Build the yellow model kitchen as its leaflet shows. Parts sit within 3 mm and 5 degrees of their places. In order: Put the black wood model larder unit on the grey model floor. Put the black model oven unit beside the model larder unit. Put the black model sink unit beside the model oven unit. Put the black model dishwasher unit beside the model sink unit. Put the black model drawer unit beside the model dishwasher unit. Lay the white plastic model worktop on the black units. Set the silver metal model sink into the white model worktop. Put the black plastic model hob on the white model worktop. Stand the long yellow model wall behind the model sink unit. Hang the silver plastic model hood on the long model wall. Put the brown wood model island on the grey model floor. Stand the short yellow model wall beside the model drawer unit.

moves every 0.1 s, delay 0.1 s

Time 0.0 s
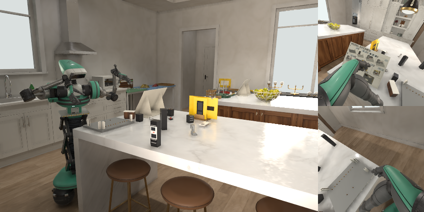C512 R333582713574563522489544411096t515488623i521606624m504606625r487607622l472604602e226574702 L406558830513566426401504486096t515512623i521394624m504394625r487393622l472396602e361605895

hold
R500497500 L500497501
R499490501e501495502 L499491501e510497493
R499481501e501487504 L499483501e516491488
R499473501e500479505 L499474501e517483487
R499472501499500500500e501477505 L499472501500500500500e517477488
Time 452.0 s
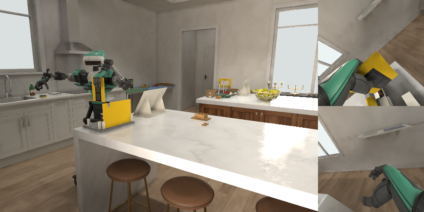C512 R228568764557565449433501426060t516509625i524584625m506584625r490540566l478539559e205545891 L374557687503600503565496576000t518459623i523443623m504445622r487437622l472436609e415556768

L486525456498504500500
L491539468498503500500
L495548480
L500550490499501500500
L501544495
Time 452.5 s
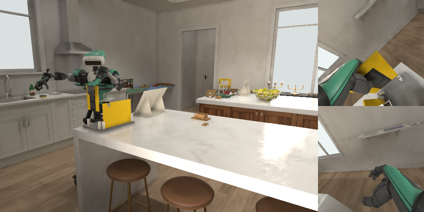C512 R228568764557565449433501426060t516509625i524584625m506584625r490540566l478539559e205545891 L370576675503600502568497573000t518459623i523443623m504445622r487437622l472436609e405559764

L501535498499500500500
L500526499
L500514500
hold
hold
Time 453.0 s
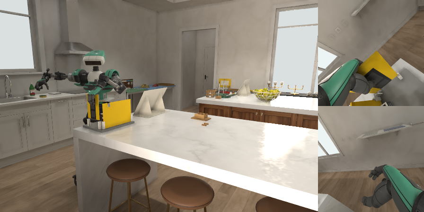C512 R228568764557565449433501426060t516509625i524584625m506584625r490540566l478539559e205545891 L370587674503600501569497573000t518459623i523443623m504445622r487437622l472436609e407565766

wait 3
L500500500
hold
hold
L500502499500501500500
L500505499
L500506499501501500500
L500506500
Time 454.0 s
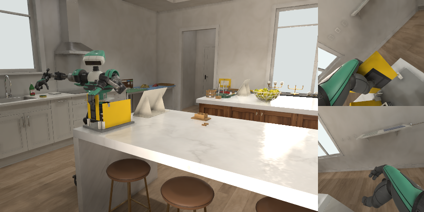C512 R228568764557565449433501426060t516509625i524584625m506584625r490540566l478539559e205545891 L370589674503600501569497572000t518459623i523443623m504445622r487437622l472436609e406565766

L500506500
L500507500
L501504500
hold
hold
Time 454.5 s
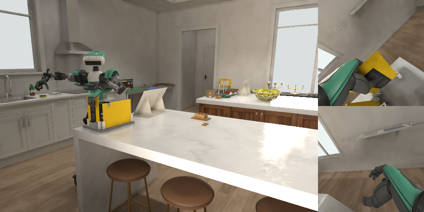C512 R228568764557565449433501426060t516509625i524584625m506584625r490540566l478539559e205545891 L371591674503600502569497572000t518459623i523443623m504445622r487437622l472436609e406566766

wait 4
L500507500
L500515500
L500522501
L500523501
L500520500
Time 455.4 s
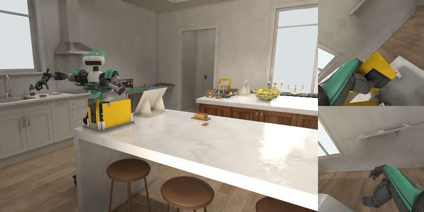C512 R228568764557565449433501426060t516509625i524584625m506584625r490540566l478539559e205545891 L371599674503600502570497572000t518459623i523443623m504445622r487437622l472436609e407570767

L500516500
L500511500
L500508501
L500503500
hold
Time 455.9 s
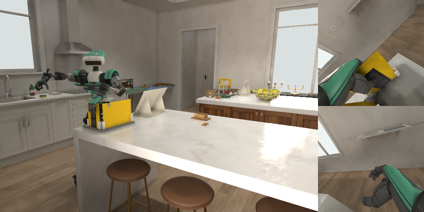C512 R228568764557565449433501426060t516509625i524584625m506584625r490540566l478539559e205545891 L371605674503600502569497572000t518459623i523443623m504445622r487437622l472436609e407572768

L500501500500499500500
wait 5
Lt501488495i499506498m500505498
L501500500t500501500i500501500m500501500
Li500499500m500499500r500499500l500499500
Lt500501500i500498500m500498500r500498500l500498500
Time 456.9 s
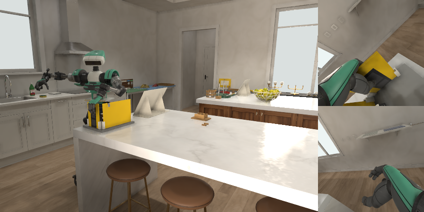C512 R228568764557565449433501426060t516509625i524584625m506584625r490540566l478539559e205545891 L371605674503600502569497572003t518462623i523443623m504444622r487437622l472435609e407572768

L500500500t500501500i500497500m500497500r500497500l500497500
Lt500502500i500497500m500497500r500496500l500496500
Lt499513500i500490501m500490501r500492500l500492500
Lt498517501i499485502m500485502r500489500l500489500
Lm500488503r500493500l500493500
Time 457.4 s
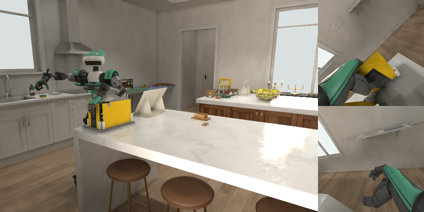C512 R228568764557565449433501426060t516509625i524584625m506584625r490540566l478539559e205545891 L371605674503600502569497572025t517472623i523432624m504433623r487428622l472426609e407572768

Lt498508501i498494501m500493502
Li499499500m500497501
hold
hold
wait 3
L500492500
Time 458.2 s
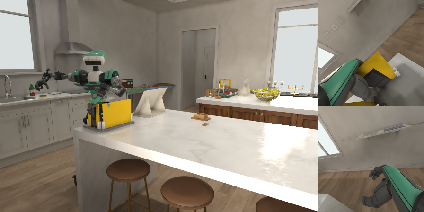C512 R228568764557565449433501426060t516509625i524584625m506584625r490540566l478539559e205545891 L371605674503600502569497572039t515480624i521426625m504426625r487425622l472423609e407572768

L500478500
L499462501
L499450501
L499444501
L499441501
